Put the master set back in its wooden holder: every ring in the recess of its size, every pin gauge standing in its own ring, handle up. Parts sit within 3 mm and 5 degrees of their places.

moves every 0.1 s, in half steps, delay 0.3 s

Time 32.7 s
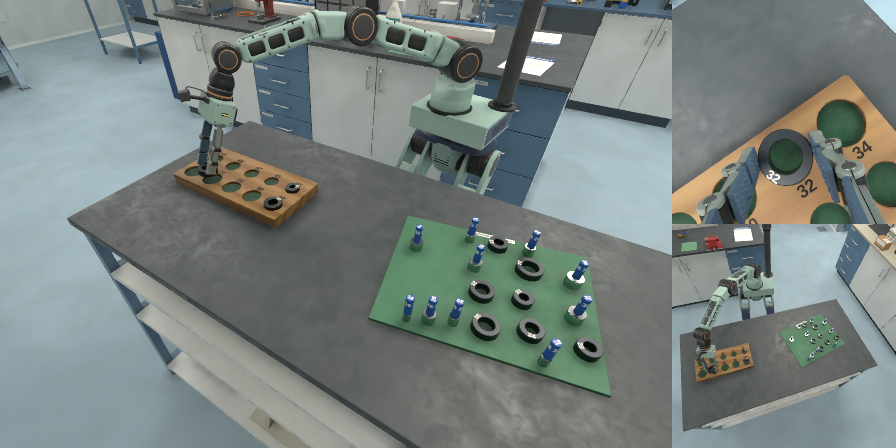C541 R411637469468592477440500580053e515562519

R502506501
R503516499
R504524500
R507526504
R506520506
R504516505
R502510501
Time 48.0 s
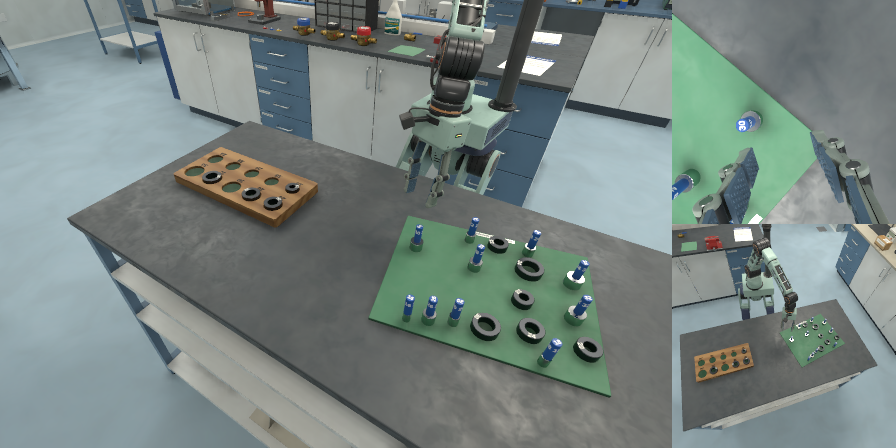C541 R555624416489599493445500584058e580516499

R602492470501502498500
R604492469
R596504471
R582524477501500498500
R555550483
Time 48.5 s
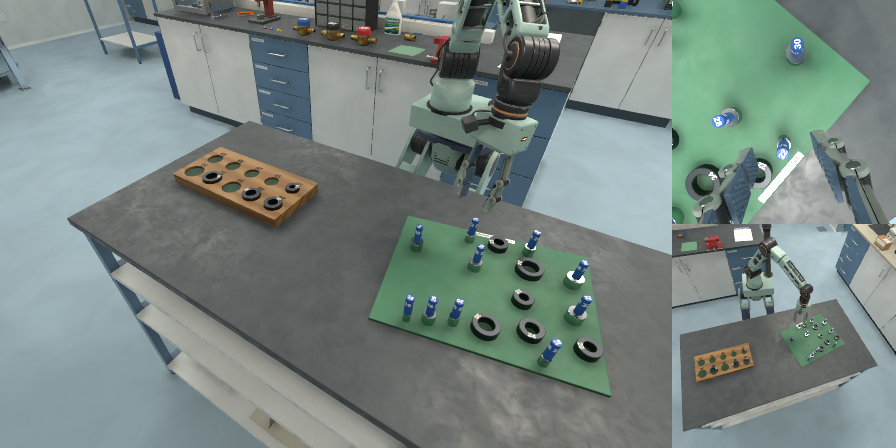C541 R583621408490599494446500584057e590519493

R526574490
R508576498
R500558500
R500536500
R499520502
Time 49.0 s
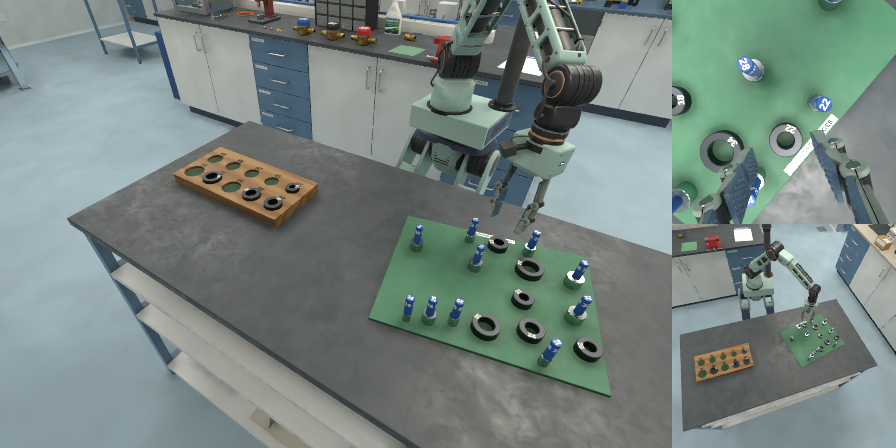C541 R596635404491599495446499584057e594525485

R500506500
hold
hold
R500508500
R502518501
R502530501
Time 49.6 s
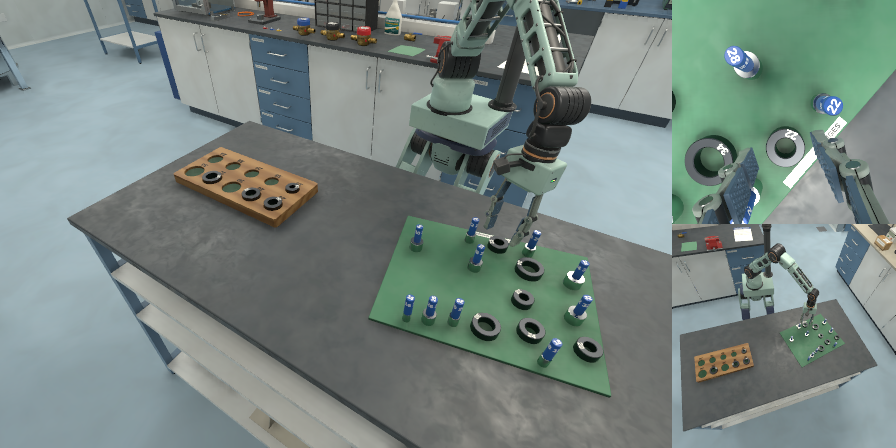C541 R596641404491599495446500584057e594527483

R500534500
R499524502
R500512500
R500504500
hold
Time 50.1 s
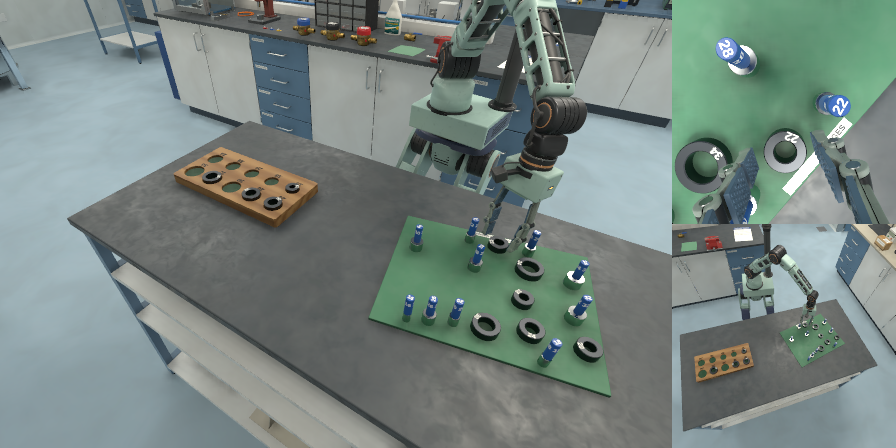C541 R596647404491599495446499584057e595529481

R500500500500500500476
hold
R500500500
hold
hold
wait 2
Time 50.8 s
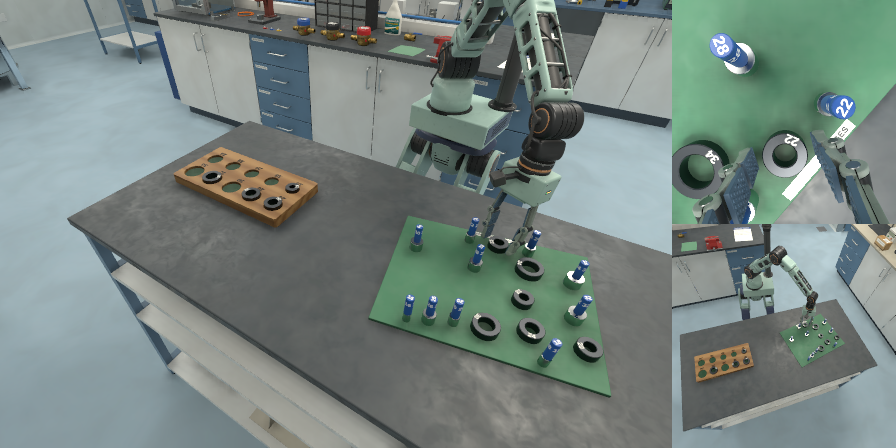C541 R596648404491599494446500584057e595529481

hold
hold
hold
R500486500
R500468500
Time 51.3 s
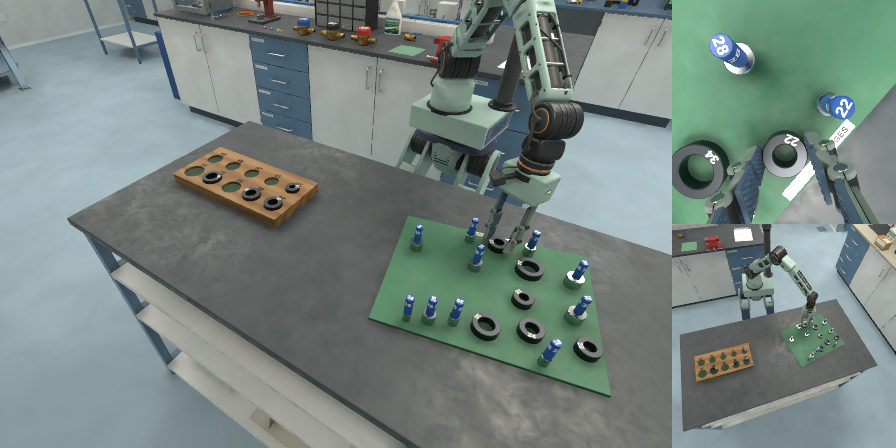C541 R596648404491599494446500584043e595529481

R500440500
R497420501
R487416507
R472424514
R444452526
R420476538
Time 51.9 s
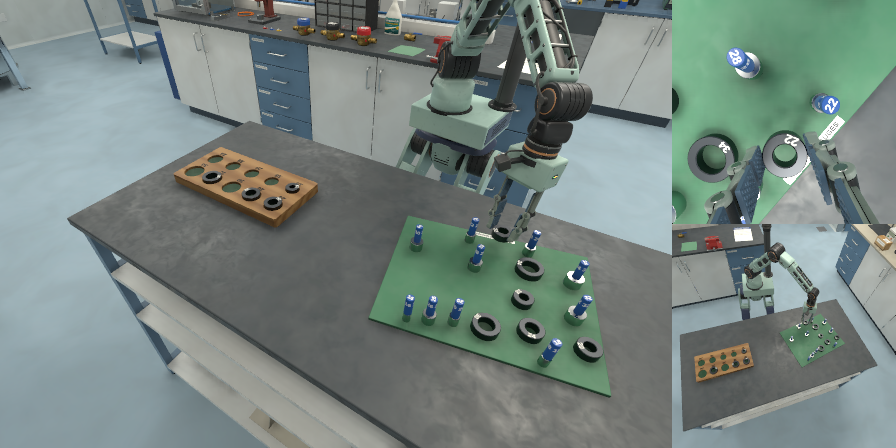C541 R595634404491599494446500584043e594523487

R404492545500500500500
R404500545
R403504547501500503500
R403504547
R403504547499500502500
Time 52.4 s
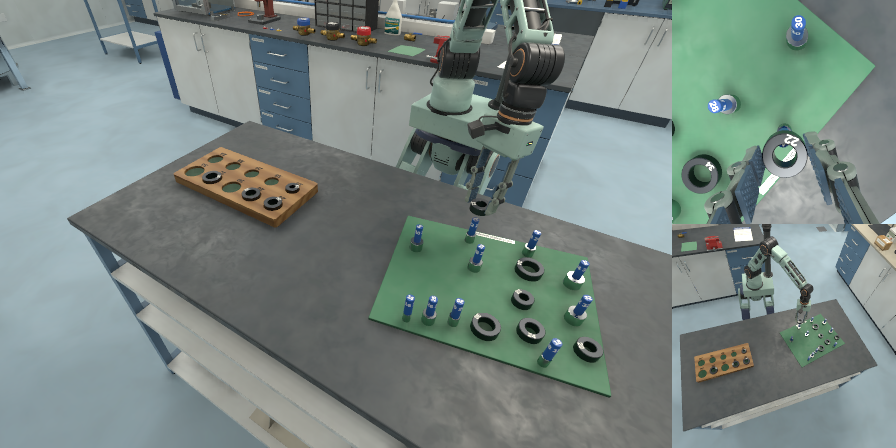C541 R577625413491599494446500584043e586516497

R404504545
R401504546
R403504547501500503500
R404504545500502504500
R404502545
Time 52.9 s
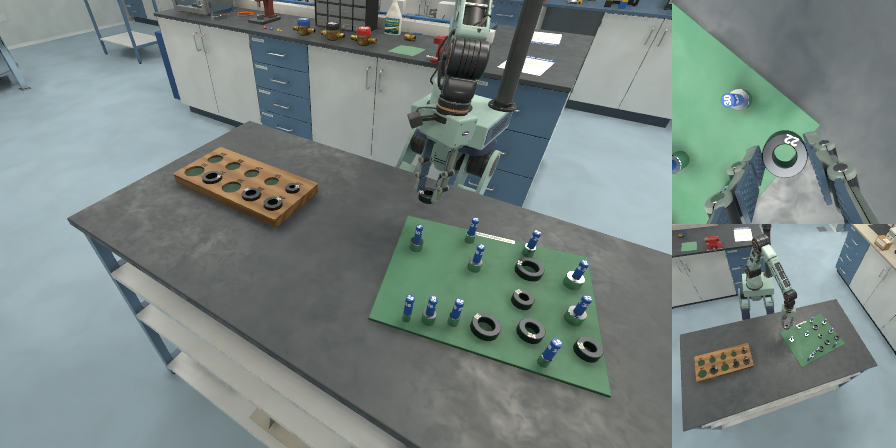C541 R550626426490599493446501584043e578514505

R403502547499500502500
R403502547499500502500
R401504546498500503500
R401504546e457508515
R403504547
